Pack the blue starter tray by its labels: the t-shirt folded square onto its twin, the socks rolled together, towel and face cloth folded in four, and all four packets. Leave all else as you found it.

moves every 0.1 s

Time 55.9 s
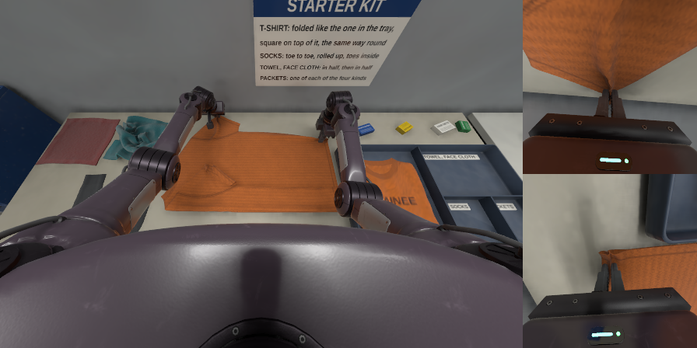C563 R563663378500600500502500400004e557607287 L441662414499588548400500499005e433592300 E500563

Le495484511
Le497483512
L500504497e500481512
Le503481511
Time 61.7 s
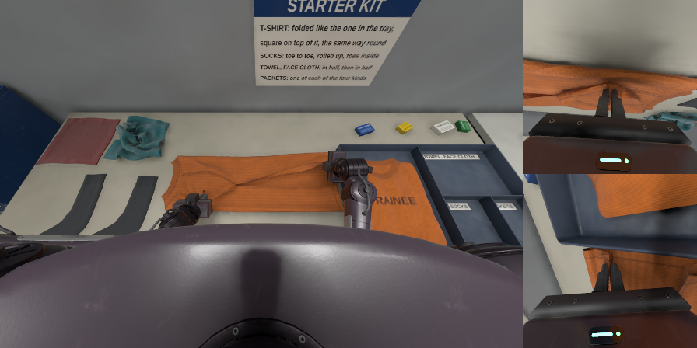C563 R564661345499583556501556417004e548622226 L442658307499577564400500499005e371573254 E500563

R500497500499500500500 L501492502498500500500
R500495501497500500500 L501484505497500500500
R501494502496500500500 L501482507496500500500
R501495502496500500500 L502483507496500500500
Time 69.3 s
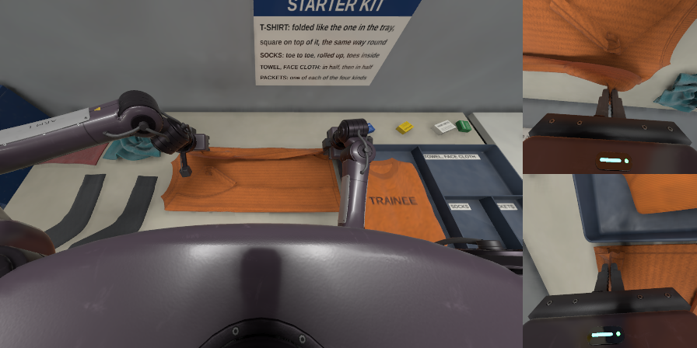C563 R563654356500596529501529404004e551622253 L441631345499587549400500498004e376556278 E500563

R501503490508500500500 L501521473503500500500
R500504491508500500500 L500523475503500500500
R500505491507500500500 L500524477504500500500
R501506492508500500500 L501525479505501500500
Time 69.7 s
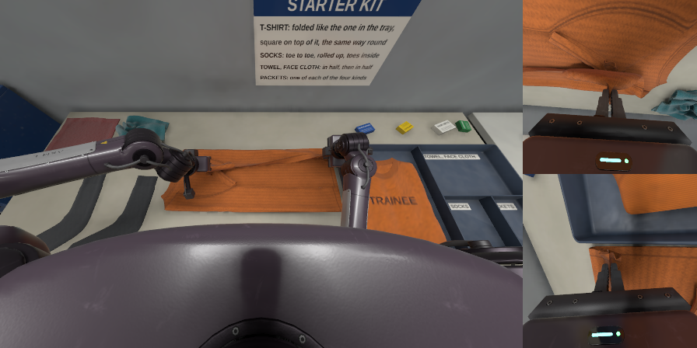C563 R563657352500591541501541409004e550623243 L442643333499584554400500498004e373560271 E500563

R501505493509500501500 L502525481505501500500
R501505493508500501500 L502524483506500500500e496504488
R501505494508500500500e498497480 L501523486507500500500
R501505495508500500500 L500521490506500500500
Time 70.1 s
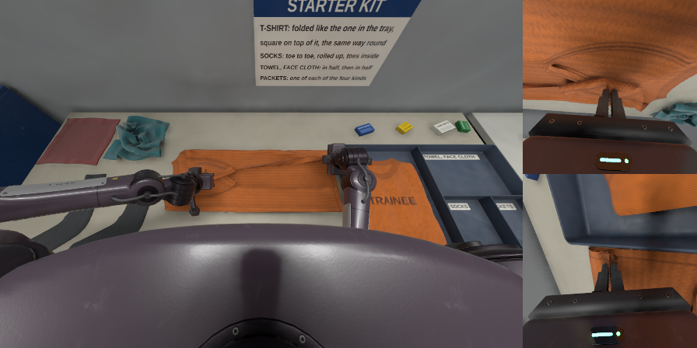C563 R564660349499585552501552415004e549623234 L442654327499579561400500498004e371563265 E500563

R500504496507500500500 L500517492505500500500
R501503497504500500500 L501510495504500500500
L500503498
hold
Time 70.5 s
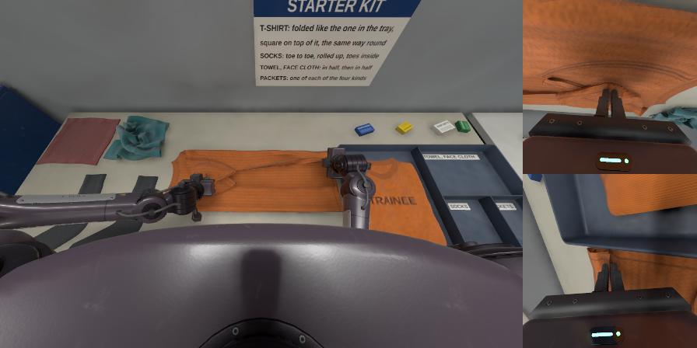C563 R564660349499583556501556417004e549622229 L442658325499577564400499498004e372565266 E500563

L501500499
hold
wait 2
R501500499497500500500 L501499499499500500500
R501500498493500500510 L501499499498500500508
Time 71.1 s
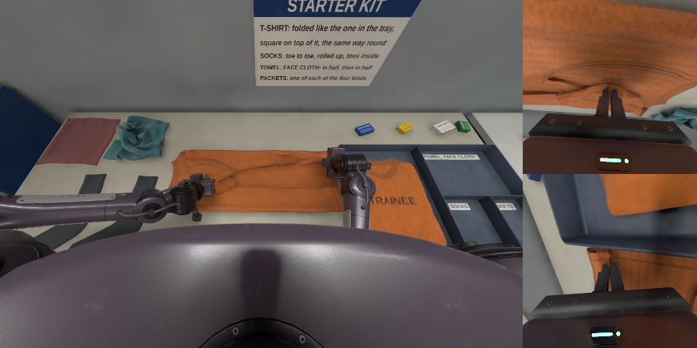C563 R564661349499584555501555416004e549623230 L442658325499577564400500498004e372565266 E500563

R501499497488500500507 L501499499496500500500
R501499496485500500515 L501499499495500500516
R500499495484500500500 L500499498495500500500
R500499494484500500528 L500500497494500500500
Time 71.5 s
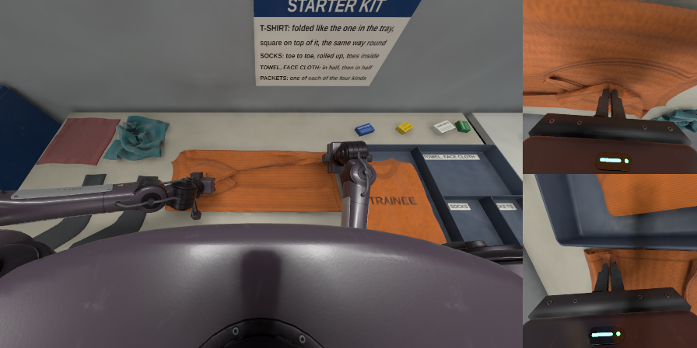C563 R564660347499593537501537407004e549623239 L442658325499581559400500498004e372564265 E500563

R501500493484500500500 L501500497493500500500
R501501492483500500540 L501499497492500500500
R501502491483500500540 L501499495492500500500
R501501490485500500539 L500499494492500500500
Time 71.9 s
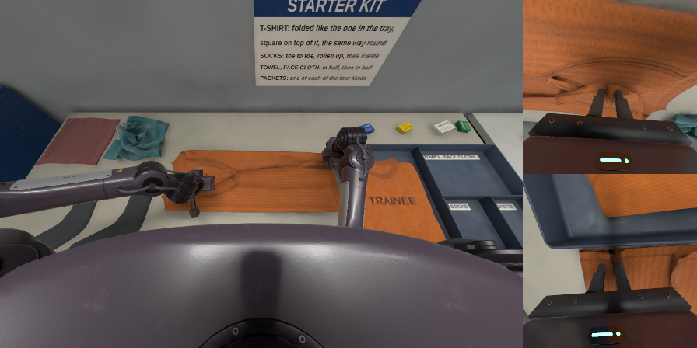C563 R564661344499599512501512401025e550623250 L442658324499587549400500498020e373565268 E500563

R501500487488500500500 L500500491493500500500
R500499484492500500500 L500500487493500500500
R500499479 L500499479494500500500
R501500475 L500499474495500501500
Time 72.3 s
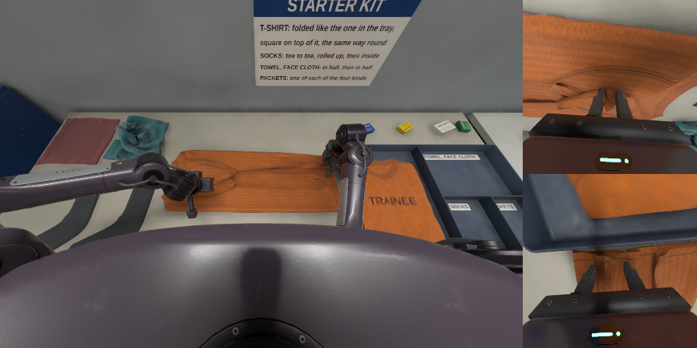C563 R564661337500600500501500400050e549623250 L442658318500592540400500498020e373564268 E500563

R501500477 L500499474495500501500
R500499483 L501499479495500500500
R500496490 L500496486496500500500
R499492494 L498492491497500500506
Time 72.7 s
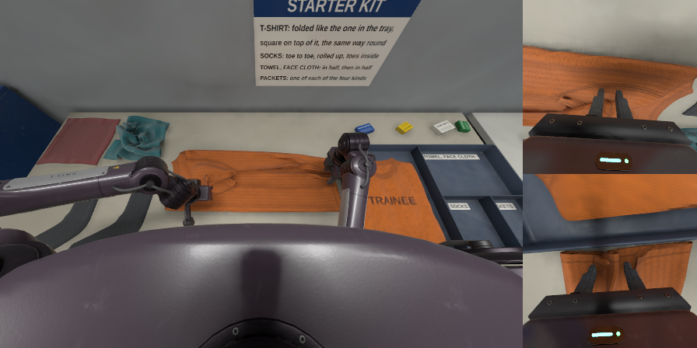C563 R564660330500600500501500400050e547623244 L442657310499594534400500498020e373564268 E500563

R497486495 L497487493498500500500
R496480495 L496481493
R496475496 L495476494498500500500
R496474497 L495475495498500500504
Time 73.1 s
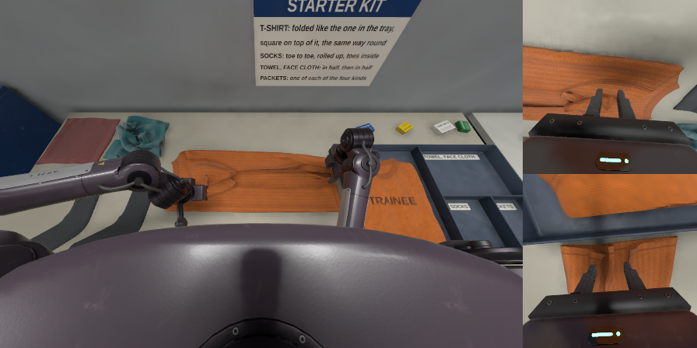C563 R562652328500600500501500400050e545623244 L440649307500595531400500499026e371561265 E500563

R497480498 L496480498
R498486499e512501503 L498487499499500501500
R499490499e537503498 L498490499
R500495498e539501496 L500492499e500494502
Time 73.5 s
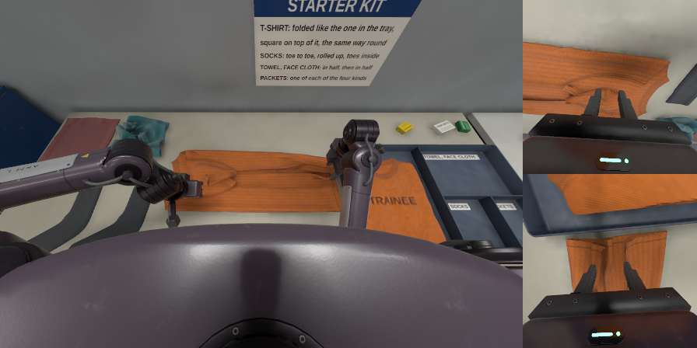C563 R561645328500600500501500400050e552623244 L438643306499596530400500499030e370558264 E500563

Re520500499 L501496499500500500500
R500500498500500500500
hold
hold
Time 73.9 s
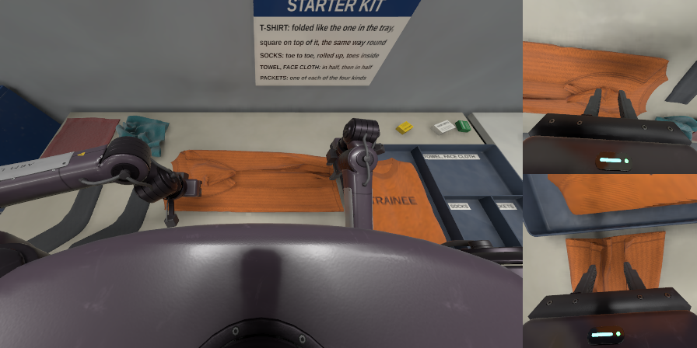C563 R560645328500600500501500400050e557623244 L438642306499596529400500499030e370557264 E500563

hold
R501499499 L501499499
R501495499e499495501 L501495499e500495501
R501488499e499488501 L501488499e500488501
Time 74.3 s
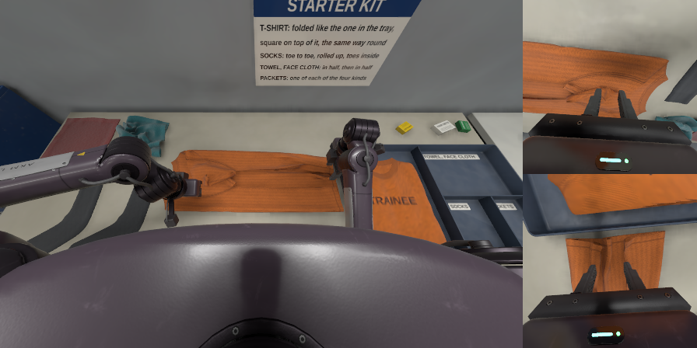C563 R560645328500600500501500400050e557623244 L438642306499596529400500499030e370557264 E500563

R501481499e500482502 L500481499e500482501
R500476499e500480503 L500475499e500479501
R500474499e500479503 L501474499e500479501
R501476499e500479502 L501476499e501479501
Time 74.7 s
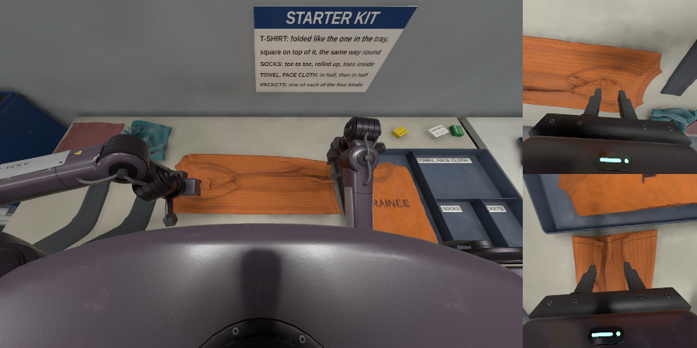C563 R560643328500600500501500400050e557623244 L438640307499596529400500499030e370557264 E500563

R501479499e500479502 L501479499e501479501
R501480499e500479502 L501479499e500479501
R500479499e500479502 L501479499e500480501
R500479499e500479501 L501479499e500480501
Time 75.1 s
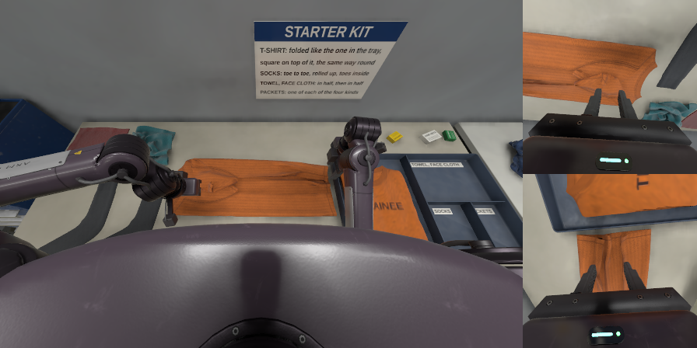C563 R560643328500600500501500400050e557623244 L438640306499596529400500499030e370557264 E500563

R501479499e500479501 L501479499e500479501
R501482499e500479500 L501482499e500480501
R501489499e500482499 L501488499e501484501
hold
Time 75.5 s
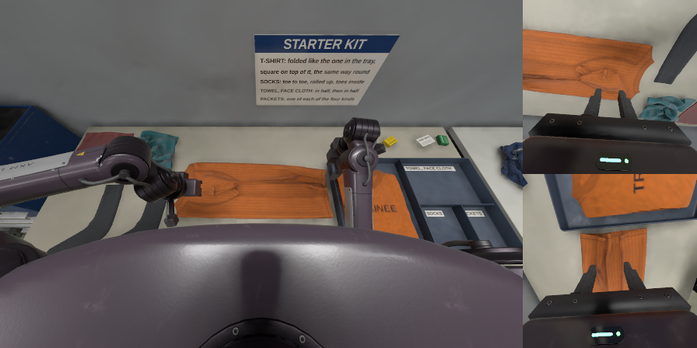C563 R561645328500600500501500400050e557623244 L438642306499596529400500499030e370557264 E500563

L500499499
hold
hold
hold
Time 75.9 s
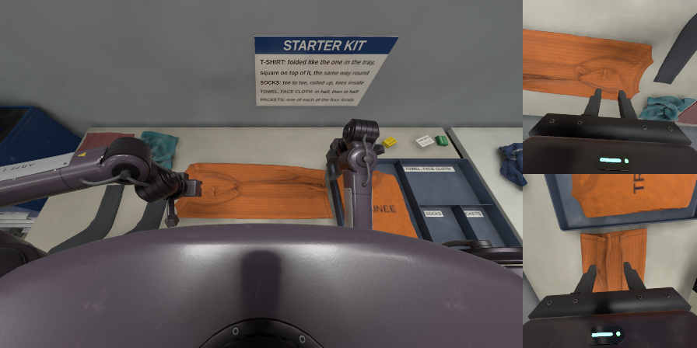C563 R560645328500600500501500400050e557623243 L438642306499596529400500499030e370557264 E500563

B500498500
B500491500
B500478500
R504500499 B500464500
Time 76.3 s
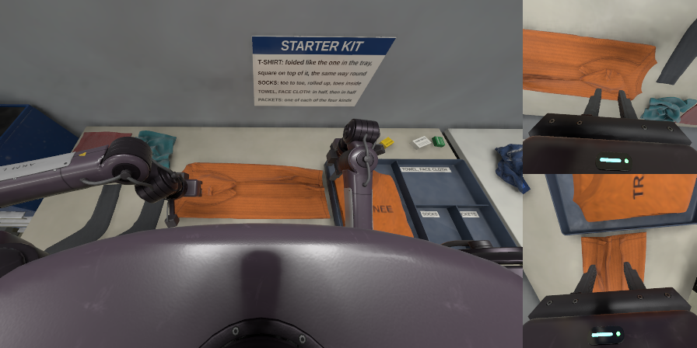C563 R562645328501600500501500400050e558623244 L439642306500596529400500498030e371557265 E500563

B500453500
B500446500
B500443500
B500444500
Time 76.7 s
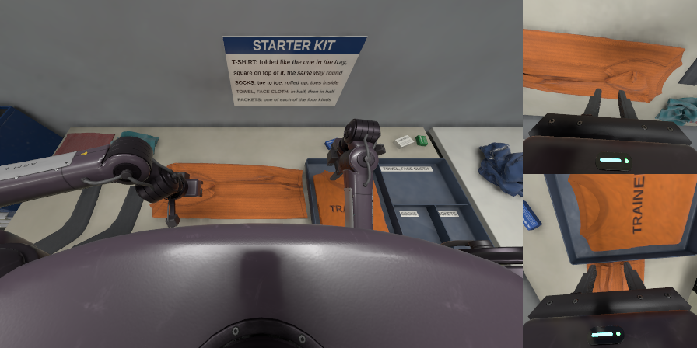C563 R560645328499600500501500400050e552623243 L438642306499596529400499499030e366557265 E500563

B500450500
B500459500
B500470499
B500483499
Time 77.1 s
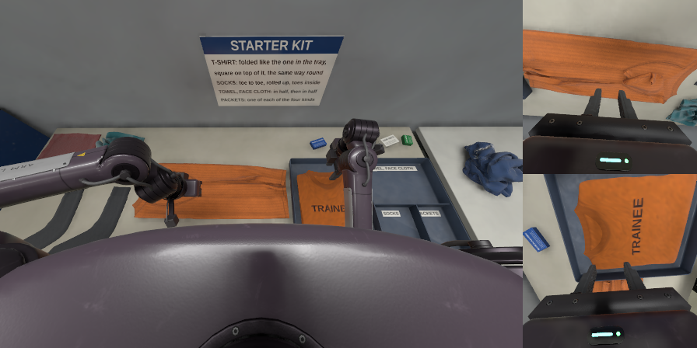C563 R560645328499600500501500400050e554623244 L437642306499596529400499499030e367557264 E500563

hold
hold
hold
hold
